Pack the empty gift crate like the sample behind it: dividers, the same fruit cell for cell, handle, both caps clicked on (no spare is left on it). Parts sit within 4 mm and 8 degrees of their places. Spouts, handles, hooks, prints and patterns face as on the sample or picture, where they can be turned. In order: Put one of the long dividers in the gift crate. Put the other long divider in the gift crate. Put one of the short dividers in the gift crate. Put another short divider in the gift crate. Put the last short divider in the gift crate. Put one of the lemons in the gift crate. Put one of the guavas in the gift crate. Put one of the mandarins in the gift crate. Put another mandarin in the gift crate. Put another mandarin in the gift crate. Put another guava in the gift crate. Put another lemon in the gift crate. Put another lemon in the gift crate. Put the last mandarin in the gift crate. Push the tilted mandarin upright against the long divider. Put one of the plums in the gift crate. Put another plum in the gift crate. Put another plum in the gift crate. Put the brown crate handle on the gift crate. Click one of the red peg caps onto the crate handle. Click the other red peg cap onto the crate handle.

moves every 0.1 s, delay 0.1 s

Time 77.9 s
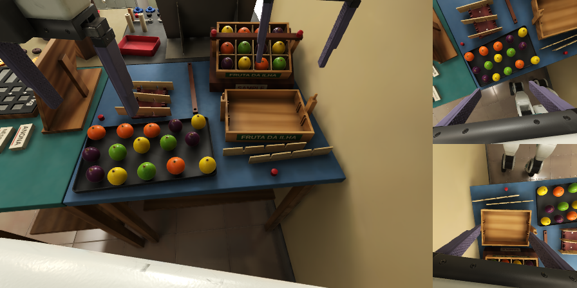C555 R540567356500600500401500512128e577511291 L447562312500600500599500488128e382507278 E508554

hold
B496500500
B485500500
B470500500
B457500500
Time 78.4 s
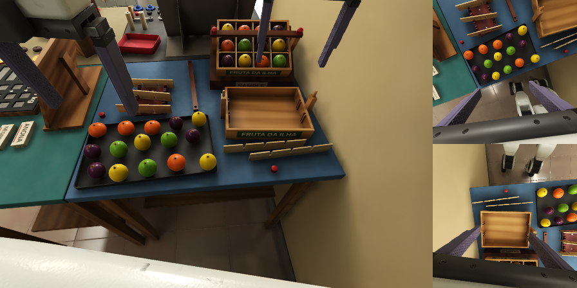C555 R540567356500600499401500512128e577510290 L447562312500600500599500488128e382507277 E508554

B448500500
B443500501
B443500501
B446500500
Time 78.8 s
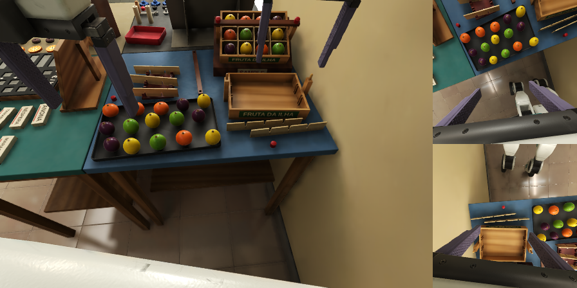C555 R540567356500600500401500512128e577511291 L447562312500600500599500488128e382507278 E508554

B453500500
B464500500
B477500500
hold
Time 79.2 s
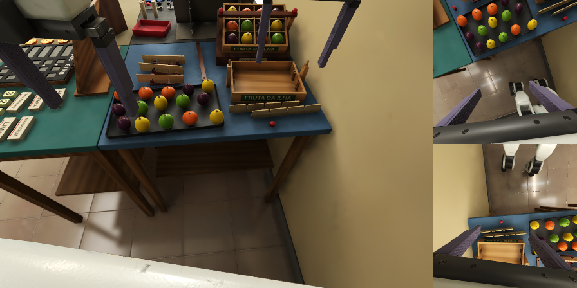C555 R541566356500600500401500512128e577511292 L447561312500600501599500488128e382507278 E508554

B500500505
B501500513
B499500522
B497500531
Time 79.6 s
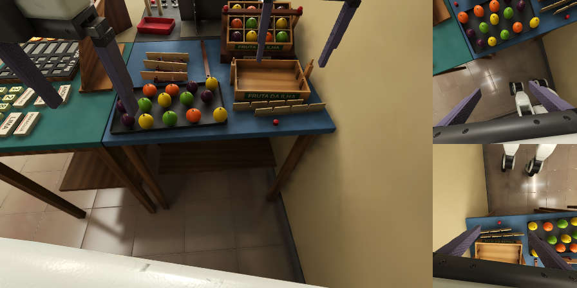C555 R540567356500600500401500512128e577511291 L447562312500600500599500488128e382507278 E508554

R499500500 L499500499 B496500539
R499500501 B496500547
R499500500 B496500554
B496500560
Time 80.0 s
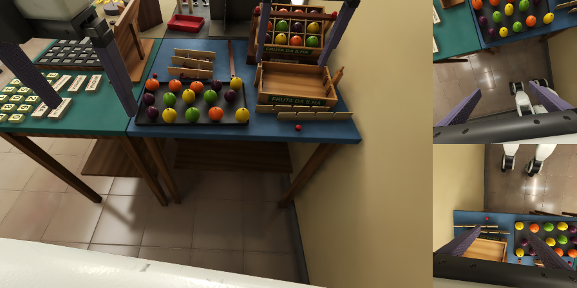C555 R540567356500600500401500512128e576511291 L447562312500600500599500488128e382507278 E508554

R499500500 B495499566
L499500500 B495499571
B494500574
B494500576
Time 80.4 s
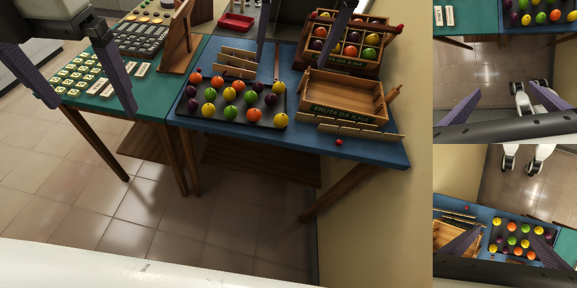C555 R540567356500600500401500512128e576511291 L447562312500600500599500488128e381507277 E508554

B495500578
B495499580
B494499579
B494500577
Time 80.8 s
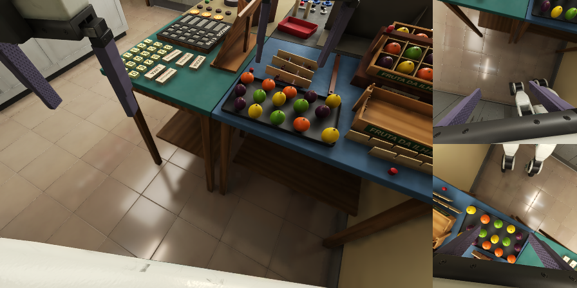C555 R540567356500600500401500512128e576511291 L447562312500600500599500488128e381507277 E508554

B495500575
B495500571
B495500567
B496499561
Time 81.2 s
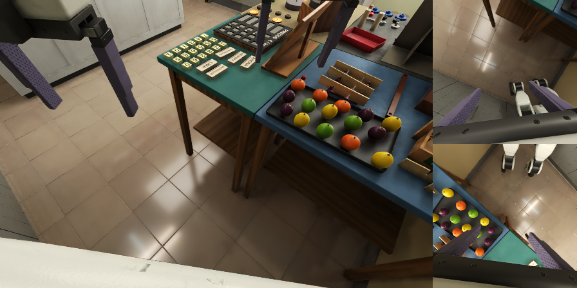C555 R540567356500600500401500512128e576511291 L447562312500600500599500488128e381507277 E508554

B496499555
B497500548
R501500500 L501500500 B497500541
B498500533
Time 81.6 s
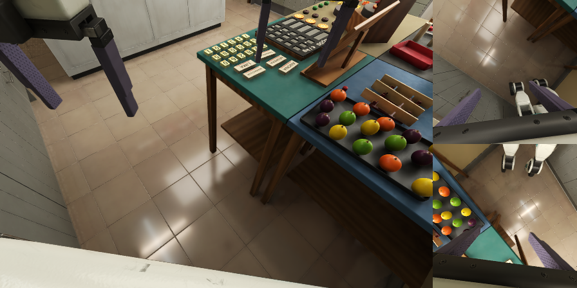C555 R540567356500600500401500512128e576511291 L447562312500600500599500488128e382507278 E508554

B498500524
R501500500 B499500515
R502500500 L501500500
B505500497
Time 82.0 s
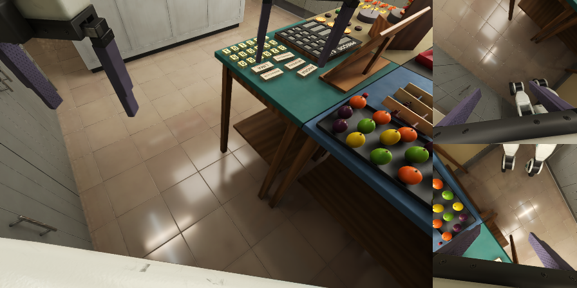C555 R541567356500600500401500512128e577511291 L447562312500600500599500488128e382507278 E508554

B513500489
R500501501 B523500480
B533499472
R501501501 L501500502 B542499465
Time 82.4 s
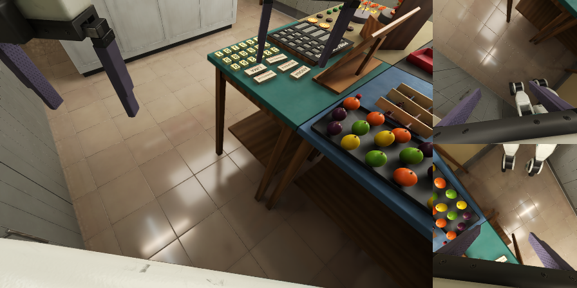C555 R541566356500600500401500512128e577511291 L447562312500600500599500488128e382507278 E508554

B550498458
B556497453
R501501500 L501501501 B560497449
B563497446
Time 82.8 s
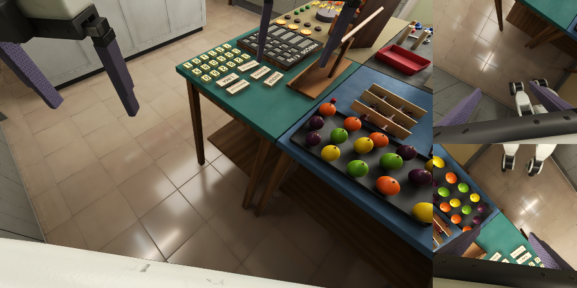C555 R541567356500600500401500512128e577511291 L448562312500600500599500488128e382507278 E508554

B565497444
B566497444
B564497445
B561496447
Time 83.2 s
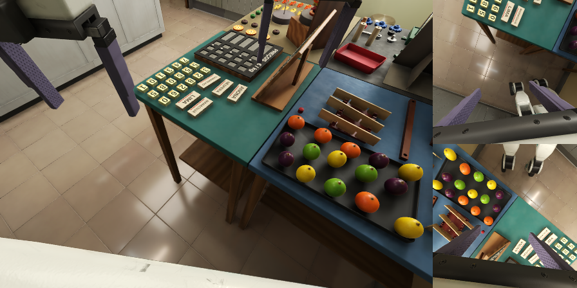C555 R541567356500600500401500512128e578510291 L448562312500600500599500488128e382507278 E508554

B557497451
B551498456
B544498462
R499499499 B536499469
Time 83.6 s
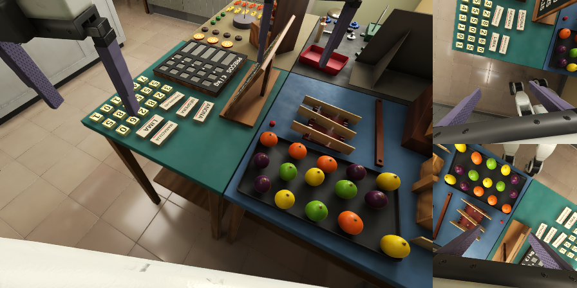C555 R541567356500600500401500512128e578511290 L448562312500600500599500488128e382507278 E508554

B527500477
L499499499 B518500485
R498499499 B508500493
hold
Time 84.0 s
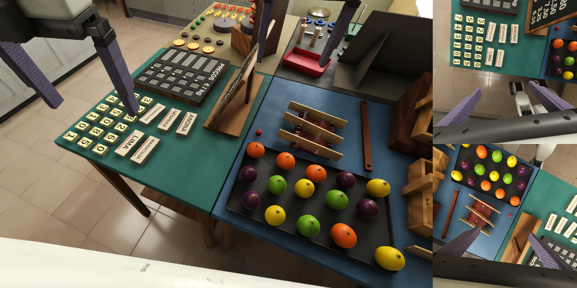C555 R540567356500600500401500512128e577511291 L447562312500600500599500488128e382507278 E508554

L499499498
hold
hold
hold
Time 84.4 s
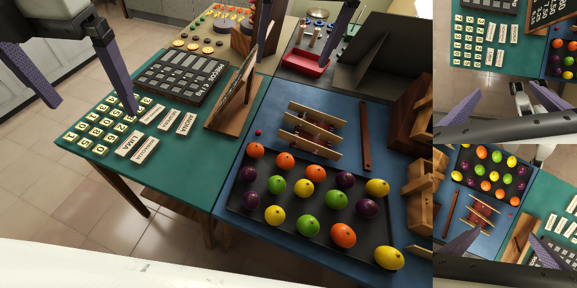C555 R540567356500600500401500512128e577511291 L447561312500600500599500488128e382507278 E508554

hold
hold
E487499
E460498
E427497
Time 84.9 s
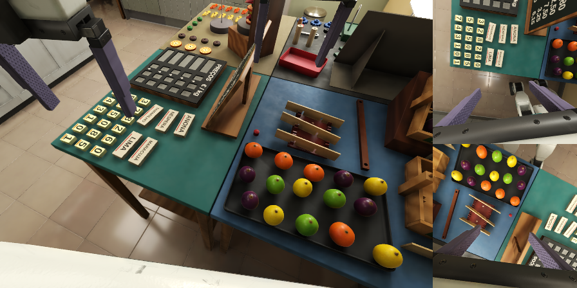C555 R533567358500600500400500506128e573511295 L443561309500600500600500493128e379507271 E504554

E397496
E378496
E373495
E385496
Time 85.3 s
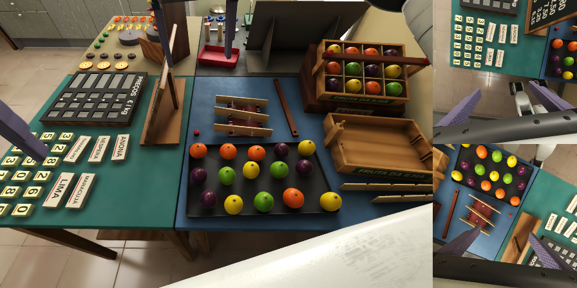C554 R470567358500600500409500459128e535511322 L413562273500600500591500541128e375508209 E476553

E411497
E446498
hold
hold
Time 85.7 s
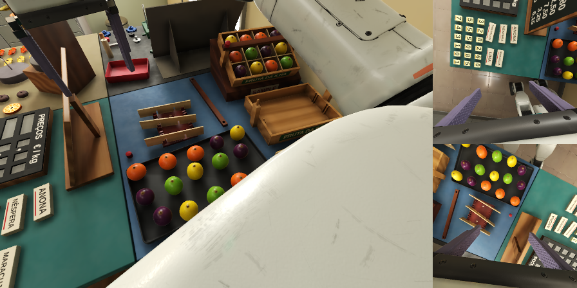C553 R433567343500600500426500433128e506511328 L405562244500600500574500567128e388508172 E459552

hold
hold
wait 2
R506502500500501500460
R514504501500503500460
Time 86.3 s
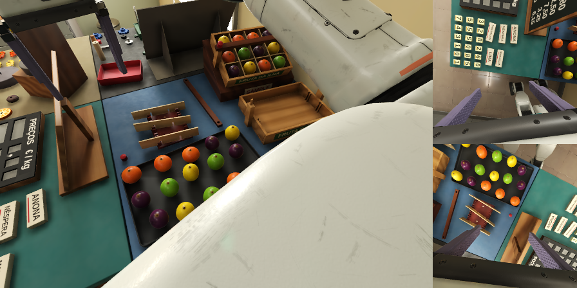C553 R432567342500600500426500432128e506511329 L405562243500600500574500568128e388508171 E458552

R526507502500507500460
R536511502500511500500
R541513501499515500460
R542513501499517500460
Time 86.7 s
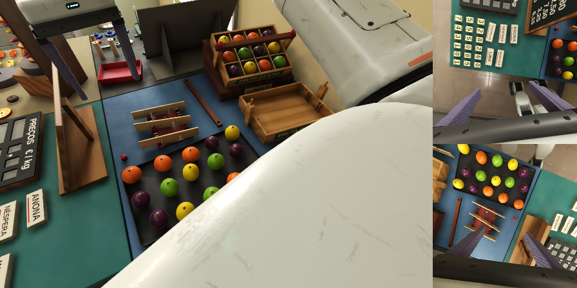C553 R445571343500600501418500443083e522511338 L405562243500600500574500568128e388508171 E458552

R542513502499517499460
R542514502499518499468
R542514502500518500500
R542513502500518499500e541503504
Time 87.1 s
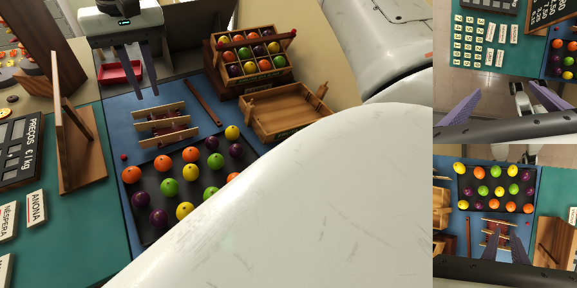C553 R464578344499600500405500468023e542514343 L405562243500600500574500568128e388508171 E458552

R542513501499518499500e540504501
R542514501499517499500e541509500
R542514502499517499500e541510498
R542514502500518500500e540510495
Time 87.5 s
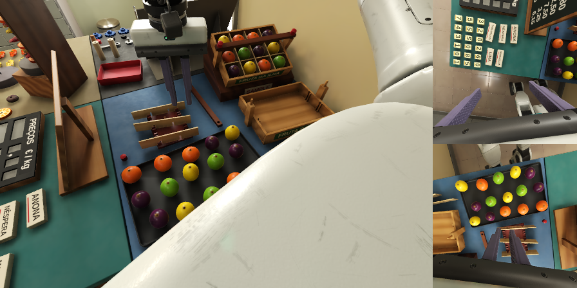C553 R483584345500600500400500494023e560517343 L405562243500600500574500568128e388508171 E458552

R542513502500518500500
R542513502499518499500
R542514502499518499500
R542514502500517499500
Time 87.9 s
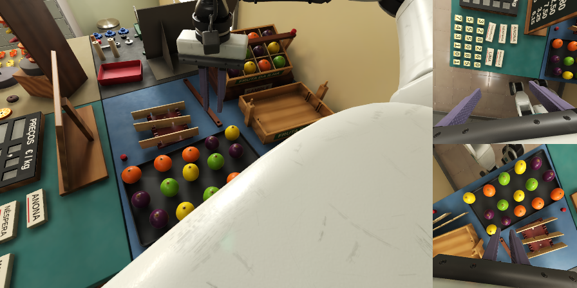C553 R501590346500600500403500523023e579524339 L405562243500600500574500568128e388508171 E458552

R542513502500517499500
R542513502500518500500
R542514502500518500500
R542514502500518499500
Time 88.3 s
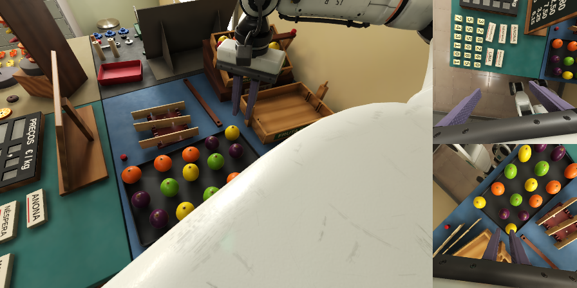C553 R520596347499600500413499549023e596532329 L405562243500600500574500568128e388508171 E458552

R542514502500517499500
R542514502500517499500
R542513502500518499500
R542513502500518500500e522521467
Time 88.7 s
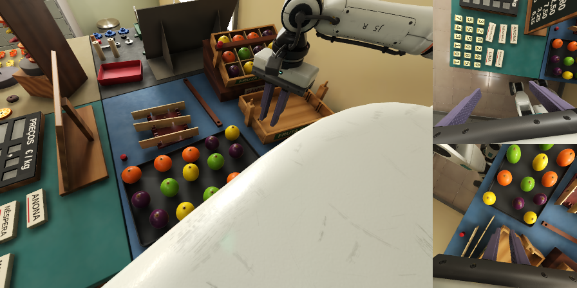C553 R539602348500600500429500570023e609540316 L405562243500600500574500568128e388508171 E458552

R543514502500518500500
R542515502500517499500
R541517502500513499500
R536519502500509499500
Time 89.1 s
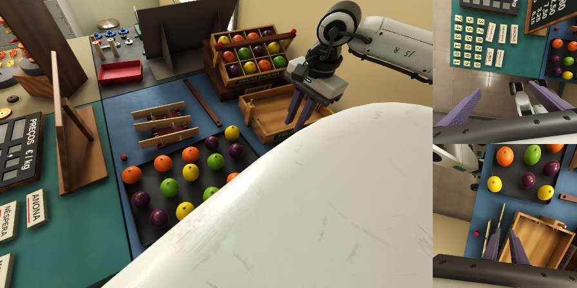C553 R558609350500600500450500587023e617548301 L405562243500600500574500568128e388508171 E458552

R523518501500505499500e506508483
R509514501
R502508501
hold
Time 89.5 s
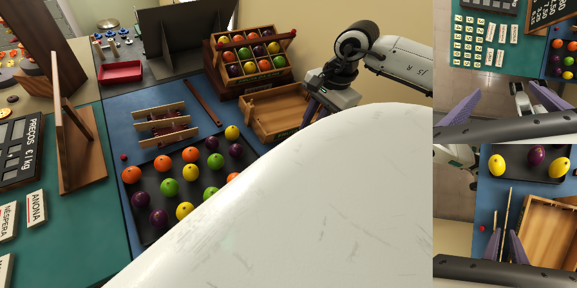C553 R567616350500600500456500590023e619550296 L405562243500600500574500568128e388508171 E458552

hold
hold
R499503499
R499507499500500501500
R499513499
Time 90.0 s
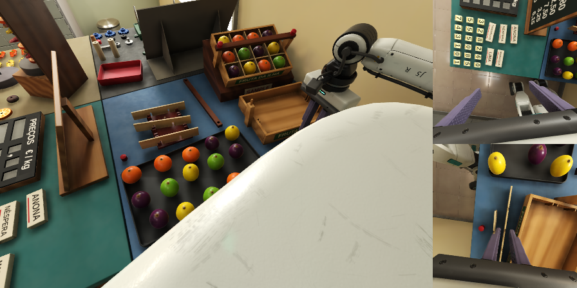C553 R567617350500600500456500590023e619550296 L405562243500600500574500568128e388508171 E458552

R499517499
R500515500
R500510500
hold
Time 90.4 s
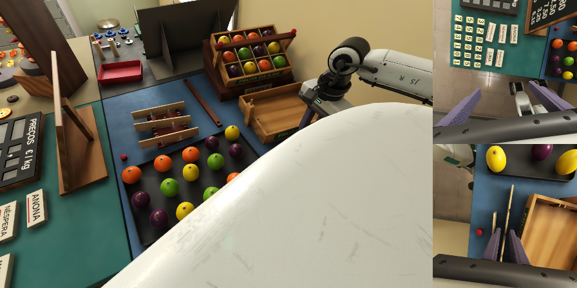C553 R566623350500600500456500590023e619549296 L405562243500600500574500568128e388508171 E458552

R500501500
hold
hold
R500500500500500500477
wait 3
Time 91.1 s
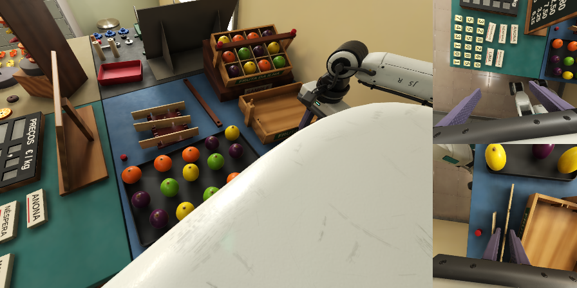C553 R566624350499600500456500590023e619549296 L405562243500600500574500568128e388508171 E458552

hold
hold
R500497500
R500491500
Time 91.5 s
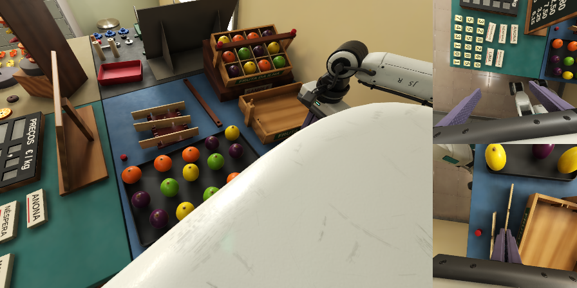C553 R566624350500600500456500590003e619549296 L405562243500600500574500568128e388508171 E458552

R500483500e499503500
R500475502500501499500e499503502
R498470511500503499500e496499511
R496467523500504499500
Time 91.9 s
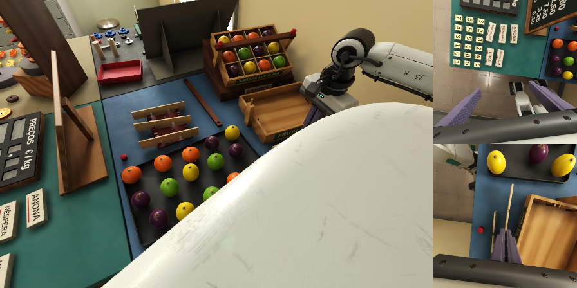C553 R566615351500600500457500590003e618549298 L405562243500600500574500568128e388508171 E458552

R494471535500504498500
R492479543501504498500
R492490544501504498500
R494502539501503498500
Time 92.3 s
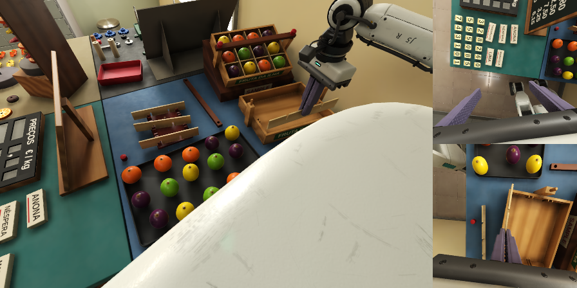C553 R563604367502600500463501593003e611542313 L405562243500600500574500568128e388508171 E458552

R496511527501502499500
R498515512
R500511503
R501505500501500500500
